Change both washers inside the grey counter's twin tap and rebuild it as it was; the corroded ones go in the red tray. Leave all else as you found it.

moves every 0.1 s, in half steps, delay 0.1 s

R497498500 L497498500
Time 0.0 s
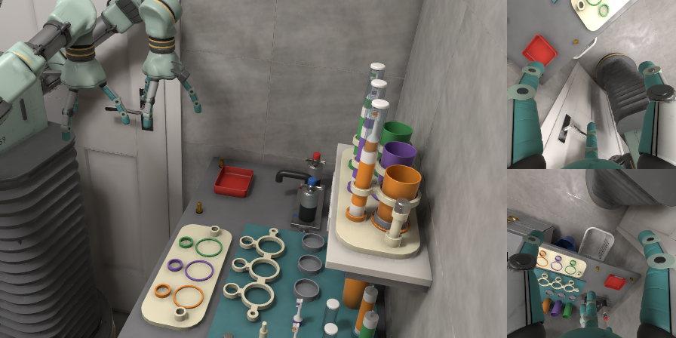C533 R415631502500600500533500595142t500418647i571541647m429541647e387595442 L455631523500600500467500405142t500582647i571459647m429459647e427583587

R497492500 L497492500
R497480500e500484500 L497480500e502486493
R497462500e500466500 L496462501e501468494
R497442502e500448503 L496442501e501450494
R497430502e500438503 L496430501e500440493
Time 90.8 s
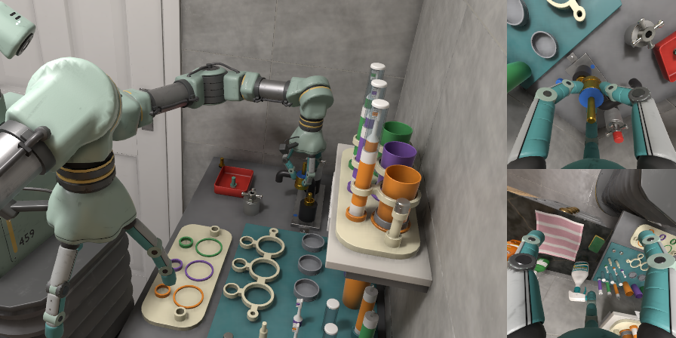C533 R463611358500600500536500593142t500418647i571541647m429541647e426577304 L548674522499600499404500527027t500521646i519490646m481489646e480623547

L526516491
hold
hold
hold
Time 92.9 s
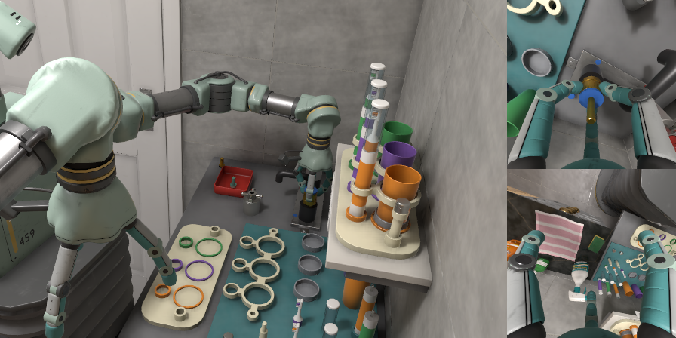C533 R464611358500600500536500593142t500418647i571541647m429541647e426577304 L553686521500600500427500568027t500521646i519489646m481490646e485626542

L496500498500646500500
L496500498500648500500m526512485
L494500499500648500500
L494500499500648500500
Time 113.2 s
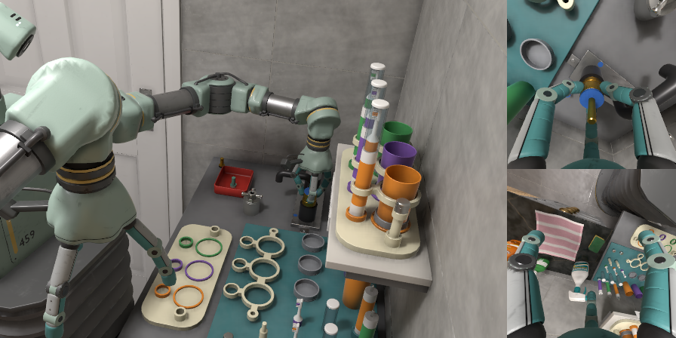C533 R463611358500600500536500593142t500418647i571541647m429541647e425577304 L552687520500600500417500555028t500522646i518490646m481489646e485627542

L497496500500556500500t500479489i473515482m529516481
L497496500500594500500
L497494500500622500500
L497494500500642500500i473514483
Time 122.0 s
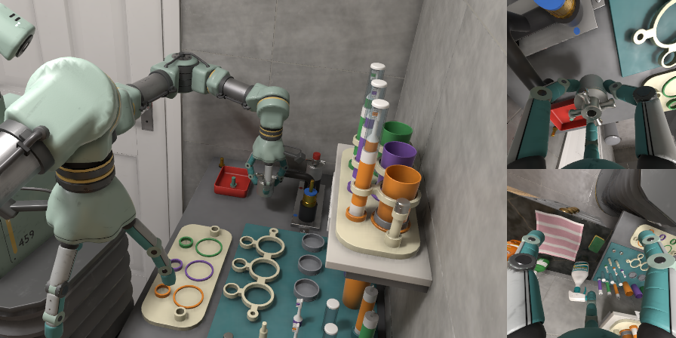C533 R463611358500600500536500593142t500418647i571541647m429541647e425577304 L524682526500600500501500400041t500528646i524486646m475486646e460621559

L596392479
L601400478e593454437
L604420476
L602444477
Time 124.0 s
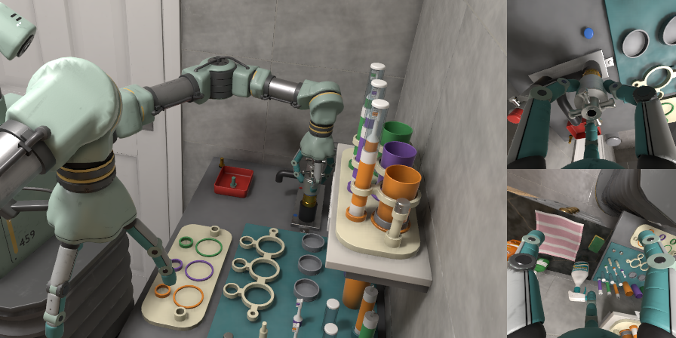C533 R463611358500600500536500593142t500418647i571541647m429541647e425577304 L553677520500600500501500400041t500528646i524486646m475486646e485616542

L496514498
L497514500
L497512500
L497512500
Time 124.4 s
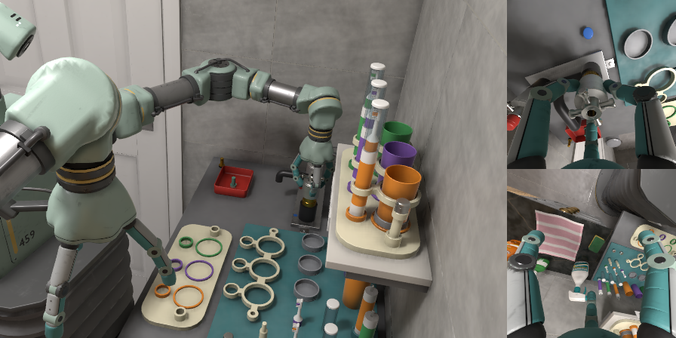C533 R463611358500600500536500593142t500418647i571541647m429541647e425577304 L553680520500600500501500400041t500528646i524486646m475486646e485617542

hold
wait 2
L496496498
hold
hold
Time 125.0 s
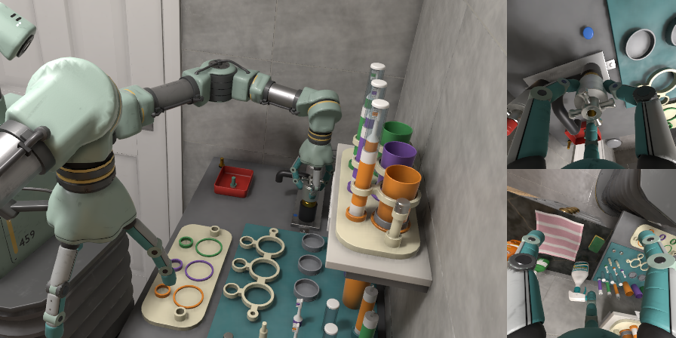C533 R463611358500600500536500593142t500418647i571541647m429541647e425577304 L553682520500600500501500400041t500528646i524486646m475486646e485618542

L497510500
L497522500
L497528500
L497522500t500488495i484510493m515508494
L497512500t500496498i494503498m505503498
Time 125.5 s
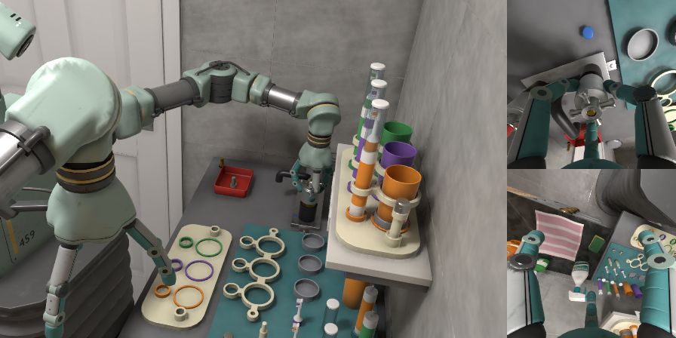C533 R463611358500600500536500593142t500418647i571541647m429541647e425577304 L553685520500600500501500400041t500528646i524486646m475486646e485619542

L497504500t500501500i501500500m499500500
L496500498t500502500i502499500m498499500
Lt500503500i503498500m498498500
Lt500504500i503498500m497498500
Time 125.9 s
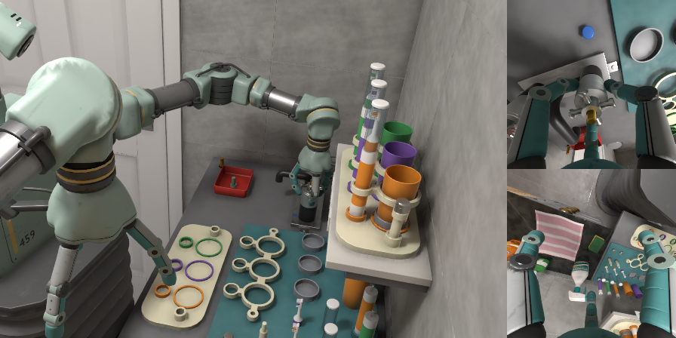C533 R463611358500600500536500593142t500418647i571541647m429541647e425577304 L553687521500600500501500400045t500530646i526485647m473485646e485620542

Lt500510500i509495500m491495500
Lm493496500
hold
L497496500
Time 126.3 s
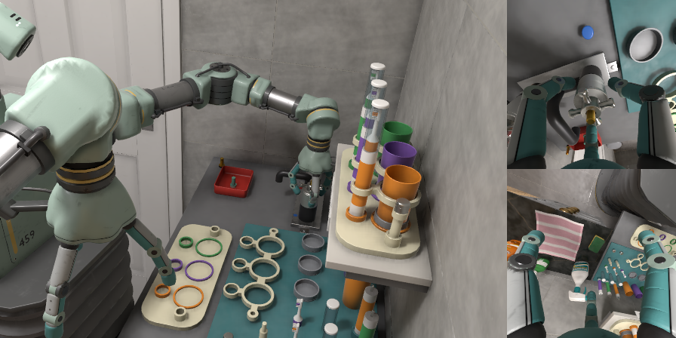C533 R463611358500600500536500593142t500418647i571541647m429541647e425577304 L553687520500600500501500400060t500538646i533481647m467481646e485620542

L497482500m499499500
L497462500
L497440500
L499426498
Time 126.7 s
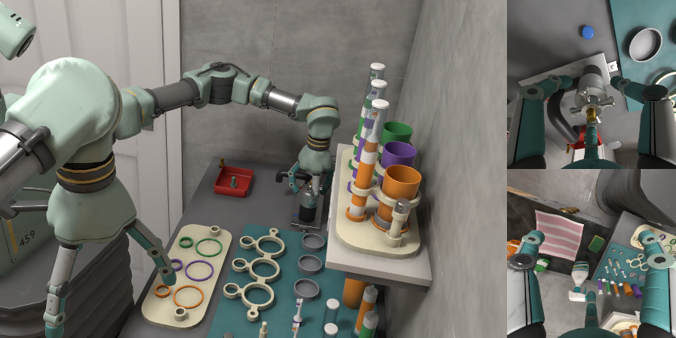C533 R463611358500600500536500593142t500418647i571541647m429541647e425577304 L553686520500600500501500400065t500541646i536480647m465480646e485619542

L504414495500490500500
L511404492500476500500t500498500i498501500m502501500
L527404483500462500500t500490500i490505500m509505500
L544412475500456500500t500489500i489506500m510506500
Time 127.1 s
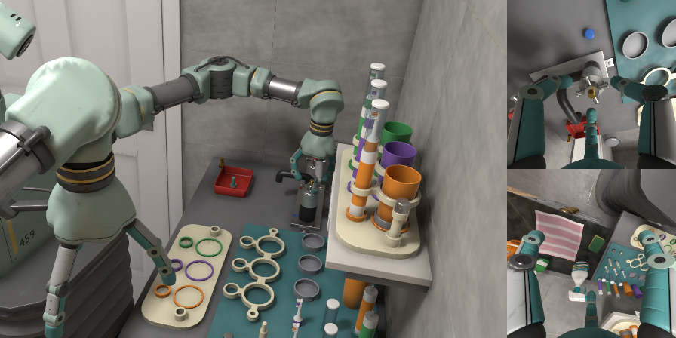C533 R463611358500600500536500593142t500418647i571541647m429541647e425577304 L553674520500600500505500400065t500540646i536480647m465480646e486615542

L561446468500452500500t500489500i489506500m510506500
L571484465500452500500t500499500i498501499m501501500
L567530466500452500500t500494499i492505497m507504498
L556564471502452499500t500496500i497502500m504502500
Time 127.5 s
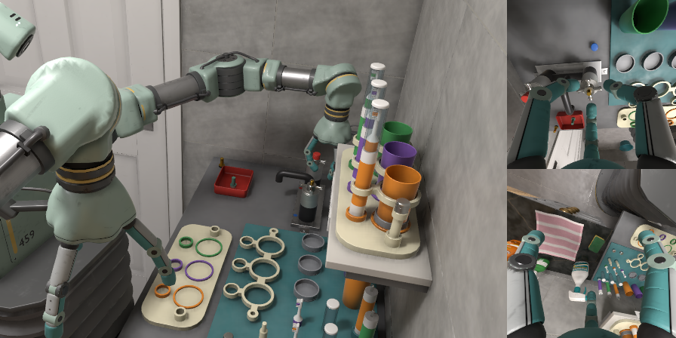C533 R463611358500600500536500593142t500418647i571541647m429541647e425577304 L562664516500600500529500404042t500529646i525486647m475485646e493611534

L539586479502452499500t500495499i493504498m506504498
L525598487502452499500t500500501i501499501m499499501
L516602491499452498500t500498499i497502499m503502499
L510602493499452498500t500492497i491505496m510505496
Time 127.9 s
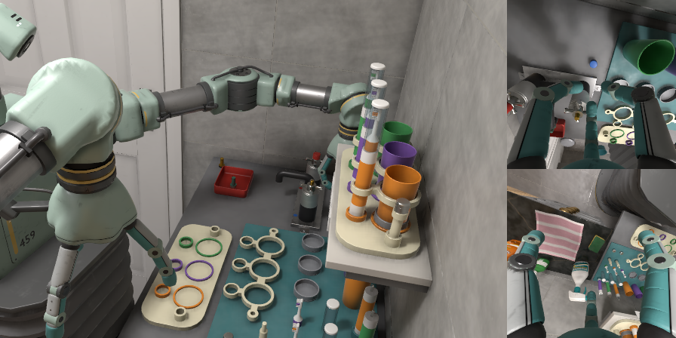C533 R464611358500600500536500593142t500418647i571541647m429541647e425577304 L570675513499600500553501415032t500525646i520489645m479488645e500616525

L504600495500454497500t500499500i500500501m500500501
L501592494502458499500t500495499i494503498m506503498
L498568497502468499500t500505502i506496503m494497503
hold
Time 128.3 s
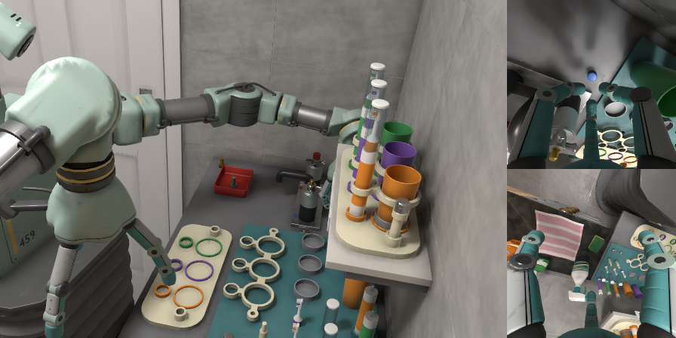C533 R463611358500600500536500593142t500418647i571541647m429541647e425577304 L571691512500600500572500430025t500522645i517490645m483490645e501625522

hold
L496500498499498498500
hold
hold
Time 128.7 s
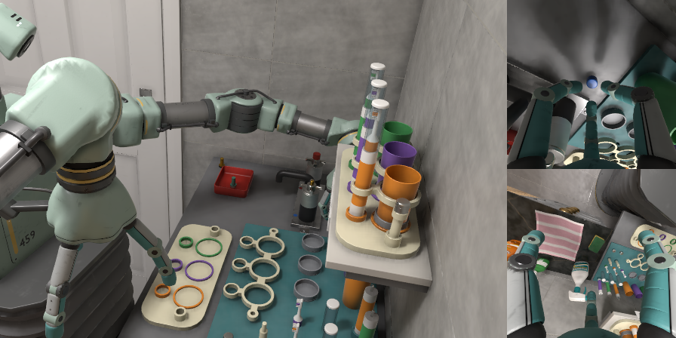C533 R463611358500600500536500593142t500418647i571541647m429541647e425577304 L572697512500600500577500437033t500525646i521488646m479488646e502628521

L496518498
L496538498
L496550498
L498546497t500497500i497502500m503502500
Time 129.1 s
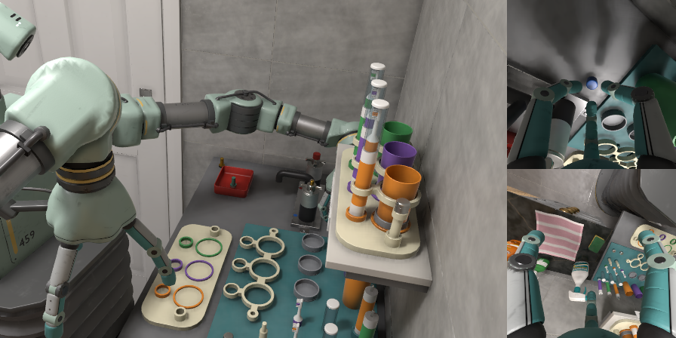C533 R463611358500600500536500593142t500418647i571541647m429541647e425577304 L571699512500600500577500437034t500525646i521487646m479488646e502629521

L496530498t500496500m504502500
L496514498i496503500
L496504498t500496500i496503500m504502500
Lt500496500i496502500m504502500
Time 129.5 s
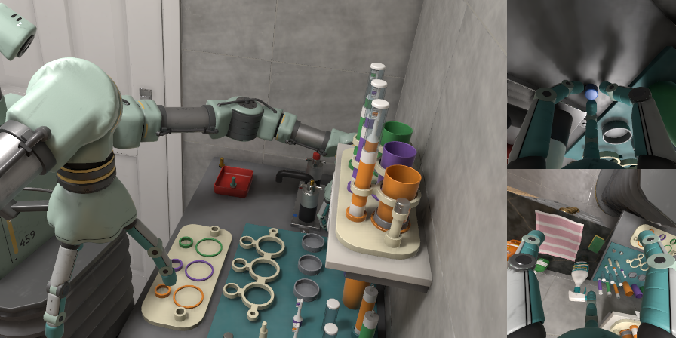C533 R464611358500600500536500593142t500418647i571541647m429541647e425577304 L572705512500600500577500437027t500522646i519489646m482489646e502633520

Li496502500m504502500
Lt500496500i496502500m504502500
Lt500498500i498501500m500501500
Lt500497499i496503498m504503498
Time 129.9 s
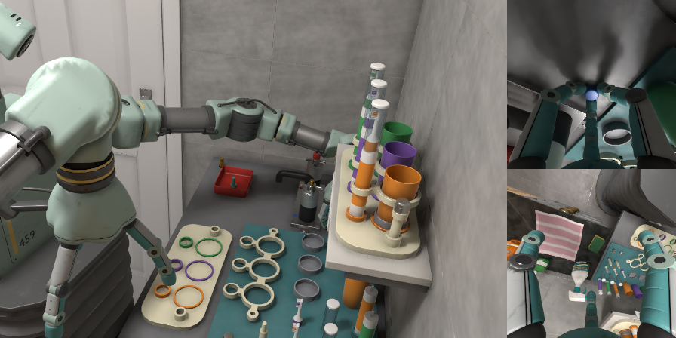C533 R463611358500600500536500593142t500418647i571541647m429541647e425577304 L572706512500600500577500437019t500518646i515491647m485491647e502633520

Lt500494497i491505495m509505495
Lt500491496i488507493m513507493
L497492500
L494472499t500492496m511506494
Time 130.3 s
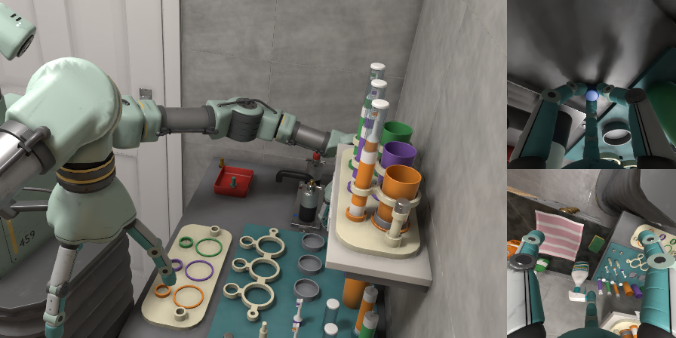C533 R463611358500600500536500593142t500418647i571541647m429541647e425577304 L572706512500600500577500437017t500517646i514492646m486492646e502633520

L494446499
L493410500
L490382503m510506495
L484362505
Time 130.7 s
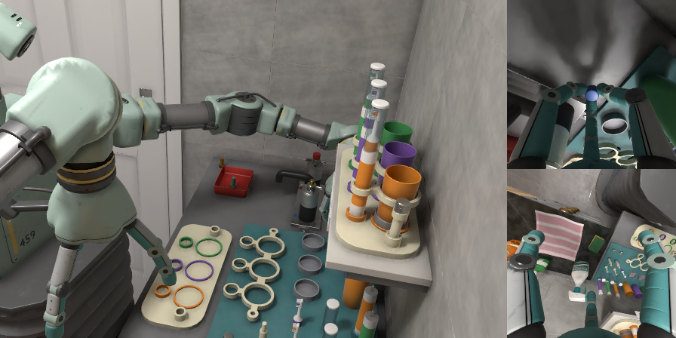C533 R464611358500600500536500593142t500418647i571541647m429541647e425577304 L571698512500600500577500437016t500517646i514492646m487492646e502630521

L476354508
L463356514
L447366522
L425398533
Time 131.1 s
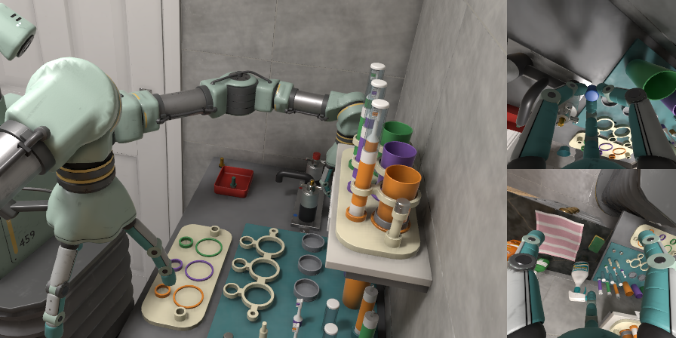C533 R463611358500600500536500593142t500418647i571541647m429541647e425577304 L568676513501600500577500437016t500517646i514492646m487492646e499619527

L406436541
L412482539
L431516531
L459524515
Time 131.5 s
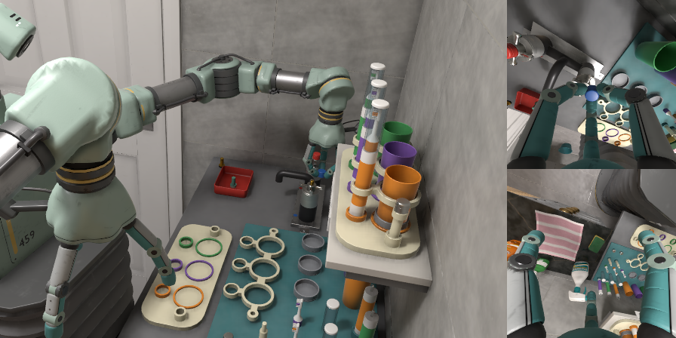C533 R463611358500600500536500593142t500418647i571541647m429541647e425577304 L556667519501600500577499437016t500517646i514492646m487492646e489614539

hold
hold
hold
hold
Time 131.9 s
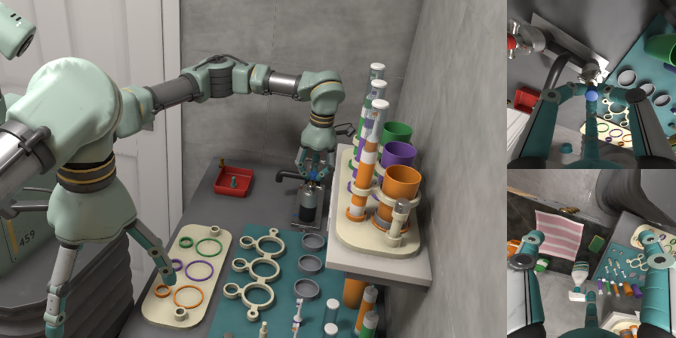C533 R464611358500600500536500593142t500418647i571541647m429541647e425577304 L553670520500600500577500437016t500517646i514492646m487492646e485616542

hold
hold
hold
L497502500
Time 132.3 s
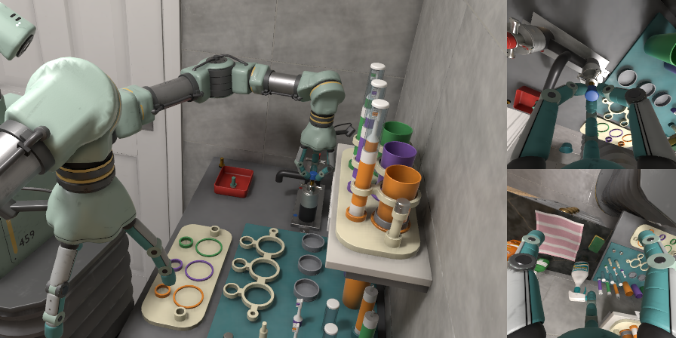C533 R463611358500600500536500593142t500418647i571541647m429541647e425577304 L552670521500600500577500437016t500517646i514492646m487492646e485616542

L496506498
L494510499
L496512501
L497512500
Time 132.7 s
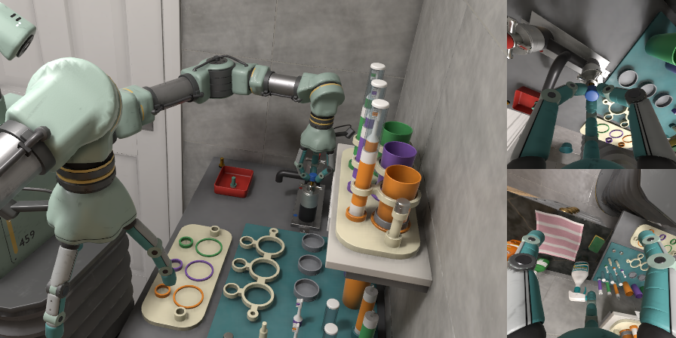C533 R463611358500600500536500593142t500418647i571541647m429541647e425577304 L552672520500600500577500437016t500517646i514492646m487492646e485616543

L497510500
hold
L496502498t500492496i490507494m509506495
hold
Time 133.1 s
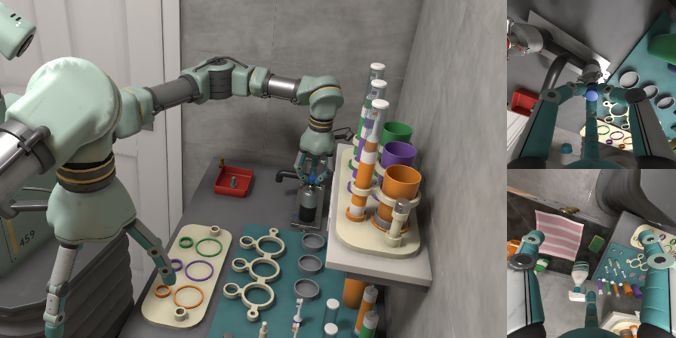C533 R463611358500600500536500593142t500418647i571541647m429541647e425577304 L552674521500600500577500437016t500517646i514492646m487492646e485617543

hold
hold
L497502500t500488494i486509491m513509492
L497506500t500477487i473516480m526516481
L499512498t500467477i462522464m537522465
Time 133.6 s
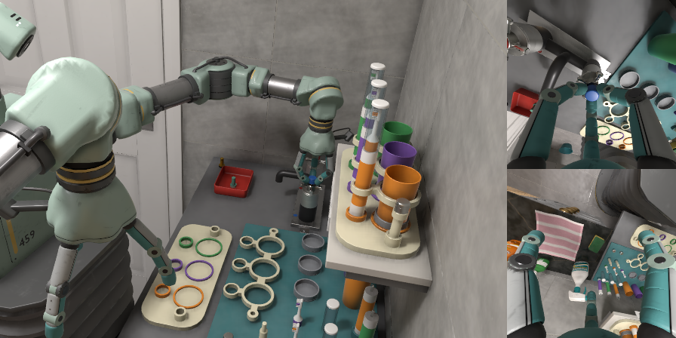C533 R463611358500600500536500593142t500418647i571541647m429541647e425577304 L552674521500600500577500437016t500517646i514493646m487492646e485617543

L498512497t500467476
L498512497
L496514498t500468477
L497518500t500469478i465523465
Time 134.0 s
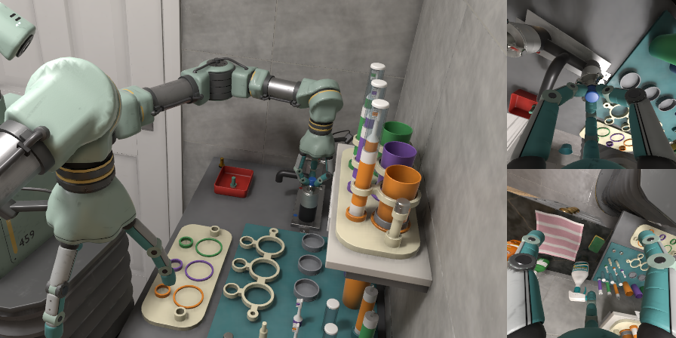C533 R463611358500600500536500593142t500418647i571541647m429541647e425577304 L552675521500600500577500437013t500515644i512492645m488492645e485618543

L497522500
L497522500
Li464522466m536522465
hold
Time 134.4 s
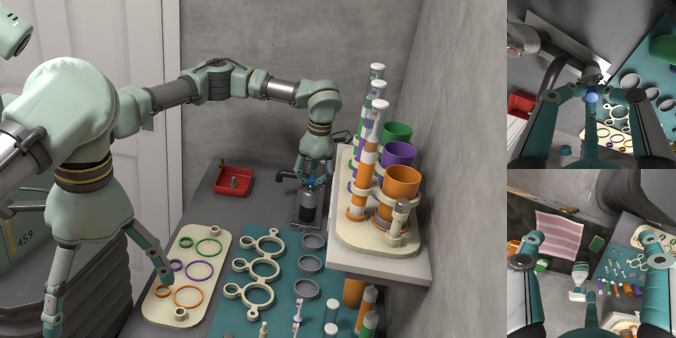C533 R463611358500600500536500593142t500418647i571541647m429541647e425577304 L552676521501600500577499437013t500515644i511492644m488492644e485618543

hold
L496510498t500483491i479513486m521513485
L496502498t500501500i499501500m501500500
Lt500502500i501500500m499500500
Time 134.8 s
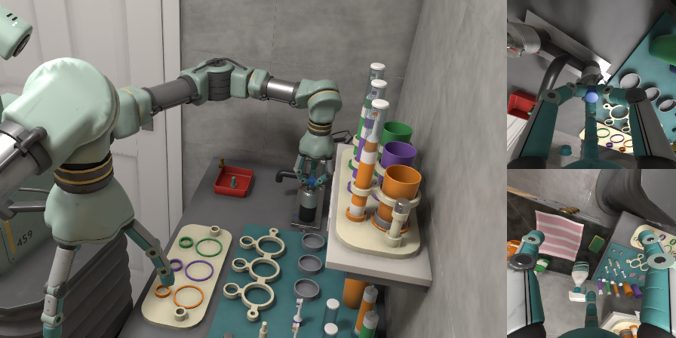C533 R463611358500600500536500593142t500418647i571541647m429541647e426577304 L552676521501600500578499437014t500516644i512492644m488492645e485618543

L497500500t500503500i501499500m498499500
Lt500503500i501499500m497499500
L494494499t500503500i502499500
L494472499t500501500m498499500
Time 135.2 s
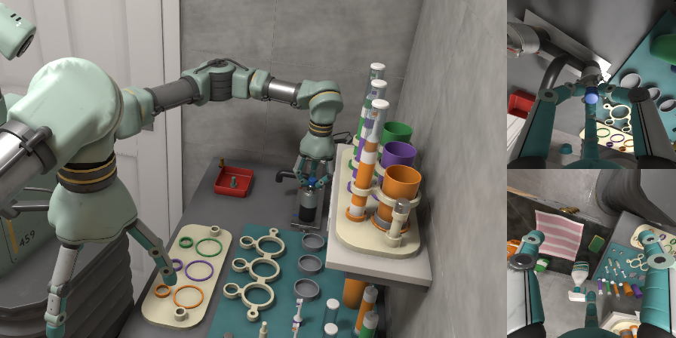C533 R464611358500600500536500593142t500418647i571541647m429541647e425577304 L553676521500600500577500437020t500519645i514490645m485490645e485618543

L496446505
L504420529t500501500i502499500m497499500
L511406559t500503501i504499501m496499501
L517420594t500504502i505499502m496499502
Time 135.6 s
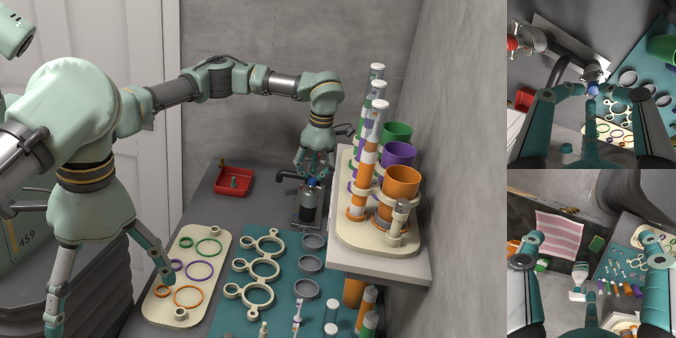C533 R463611358500600500536500593142t500418647i571541647m429541647e425577304 L553669523500600500577500437024t500520645i516489645m483489645e485616543

L520442619i504499502m496499502
L522476635t500502501i503499501
L523500637
L519520617t500501500
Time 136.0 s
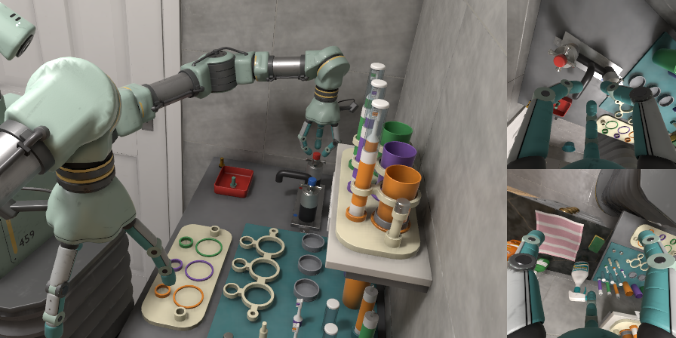C533 R463611358500600500536500593142t500418647i571541647m429541647e425577304 L556661540500600499577500437032t500524646i521488646m479488647e485612542

L513530589
L506524552
hold
L498502507
